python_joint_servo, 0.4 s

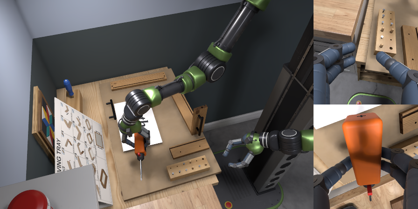R joints -17 28 70 -8 -73 -145, 635 -21 992, -21 19 -96, -94 23 25, 35, tips 0 -26 145, 12 27 146, -12 27 146. L joints -24 -52 123 63 -18 45, 302 154 983, 81 6 -59, 8 -100 1, 32, tips 0 25 145, 12 -24 146, -12 -24 147. Torso joints 784. Base. Camera 709 565 1951, -17 -62 -77, -96 29 -3
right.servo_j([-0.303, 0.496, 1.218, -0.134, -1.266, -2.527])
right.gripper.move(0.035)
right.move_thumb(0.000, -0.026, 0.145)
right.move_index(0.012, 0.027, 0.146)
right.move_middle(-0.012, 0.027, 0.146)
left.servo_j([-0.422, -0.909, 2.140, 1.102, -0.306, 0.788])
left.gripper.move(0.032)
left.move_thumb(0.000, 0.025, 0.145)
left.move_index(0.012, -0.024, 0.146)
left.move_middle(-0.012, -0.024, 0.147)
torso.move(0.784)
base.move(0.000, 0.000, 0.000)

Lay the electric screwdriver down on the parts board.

right.servo_j([-0.307, 0.498, 1.216, -0.137, -1.264, -2.522])
right.gripper.move(0.020)
right.move_thumb(0.000, 0.011, 0.128)
right.move_index(0.012, -0.005, 0.132)
right.move_middle(-0.012, -0.005, 0.133)
left.servo_j([-0.380, -0.911, 2.138, 1.149, -0.340, 0.727])
left.move_thumb(0.000, 0.026, 0.145)
